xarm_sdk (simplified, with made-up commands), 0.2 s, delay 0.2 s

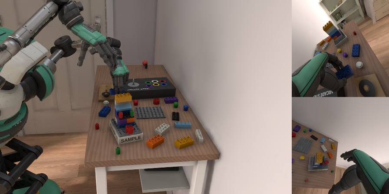R 535 -2 286, 0 0 -100, 100 0 0, 96, tips 15 -12 123, 21 106 124, 4 106 125, -13 107 122, -28 104 102. L 515 290 73, 1 0 -100, -54 84 -1, 26, tips 15 -25 124, 23 -66 125, 6 -66 125, -10 -41 58, -22 -41 52. Base. Camera 822 -736 537, -14 89 -43, 98 18 4
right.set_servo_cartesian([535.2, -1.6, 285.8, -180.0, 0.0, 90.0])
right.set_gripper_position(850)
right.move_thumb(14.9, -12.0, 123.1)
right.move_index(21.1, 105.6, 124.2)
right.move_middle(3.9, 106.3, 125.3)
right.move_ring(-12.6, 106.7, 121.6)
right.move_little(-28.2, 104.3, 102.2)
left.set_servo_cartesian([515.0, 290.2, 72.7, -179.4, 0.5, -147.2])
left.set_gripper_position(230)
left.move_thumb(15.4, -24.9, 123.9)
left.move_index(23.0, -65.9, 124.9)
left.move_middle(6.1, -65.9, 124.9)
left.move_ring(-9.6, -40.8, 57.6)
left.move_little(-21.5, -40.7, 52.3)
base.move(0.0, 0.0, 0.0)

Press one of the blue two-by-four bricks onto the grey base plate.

right.set_servo_cartesian([535.4, -1.5, 285.6, -180.0, 0.0, 90.0])
left.set_servo_cartesian([490.3, 318.9, 84.5, -179.6, 0.4, -132.1])
left.set_gripper_position(100)
left.move_thumb(17.4, -50.1, 115.7)
left.move_index(21.6, -53.7, 121.4)
left.move_middle(5.6, -53.3, 120.0)
left.move_ring(-10.1, -42.0, 56.5)
left.move_little(-21.7, -42.4, 50.7)
